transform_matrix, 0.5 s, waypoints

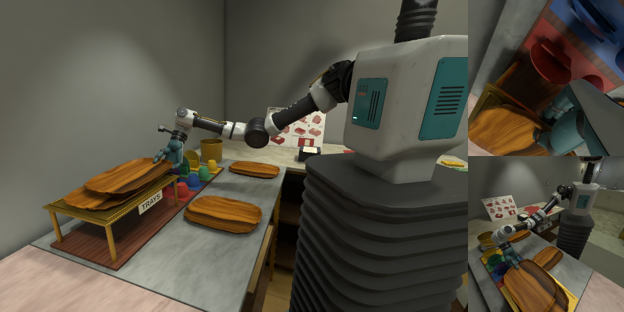R 628 -356 139, 50 86 -13, -4 -13 -99, 1, tips 16 25 123, 20 41 122, 5 41 122, -12 48 119, -27 49 109. Base. Camera 493 438 445, -19 -93 -32, -98 19 2
matrix: 0.867 -0.040 0.497 0.628 -0.498 -0.127 0.858 -0.356 0.029 -0.991 -0.130 0.139; gripper: 0.001; thumb: 0.016 0.025 0.123; index: 0.020 0.041 0.122; middle: 0.005 0.041 0.122; ring: -0.012 0.048 0.119; little: -0.027 0.049 0.109
base: 0.000 0.000 0.000

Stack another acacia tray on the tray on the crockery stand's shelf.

matrix: 0.867 -0.064 0.494 0.627 -0.498 -0.152 0.854 -0.356 0.020 -0.986 -0.164 0.146; gripper: 0.014; thumb: 0.016 0.018 0.124; index: 0.021 0.051 0.123; middle: 0.004 0.052 0.123; ring: -0.012 0.056 0.119; little: -0.027 0.057 0.109
